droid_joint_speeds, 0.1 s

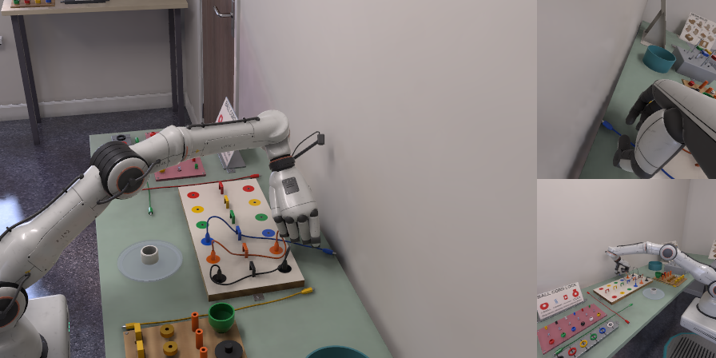R joints -22 51 48 -74 108 94, 795 122 41, 27 -4 -96, -12 -99 1, 11, tips 24 43 154, 25 90 157, 9 61 105, -14 57 94, -30 55 84. Torso joints 333. Base. Camera 301 -1042 1002, 26 81 -53, 96 -28 4

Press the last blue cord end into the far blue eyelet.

[0.00, 0.00, 0.02, 0.01, -0.03, 0.03, 0.92, 0.000, 0.000, 0.000, 0.000, 0.000, 0.000, 0.000, 0.000, 0.000, 0.000, 0.000, 0.000, 0.000, 0.000, 0.000, -0.001, 0.000, 0.000, 0.00]
